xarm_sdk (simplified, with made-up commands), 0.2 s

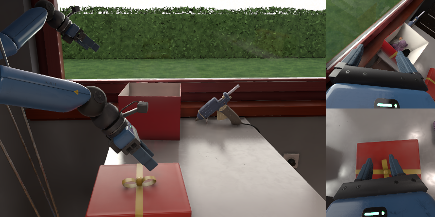R 298 -293 100, 54 -33 -78, -52 -85 0, 47. L 478 288 353, 76 -12 -64, -16 -99 0, 94. Camera -163 -833 466, 66 69 -30, 73 -69 0
right.set_servo_cartesian([298.2, -293.1, 100.1, -179.7, -39.2, -31.7])
right.set_gripper_position(424)
left.set_servo_cartesian([477.9, 288.1, 352.6, -180.0, -50.2, -9.2])
left.set_gripper_position(850)

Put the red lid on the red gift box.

right.set_servo_cartesian([279.5, -292.1, 90.9, -179.9, -39.2, -31.7])
left.set_servo_cartesian([478.2, 288.0, 352.4, -180.0, -50.1, -9.2])
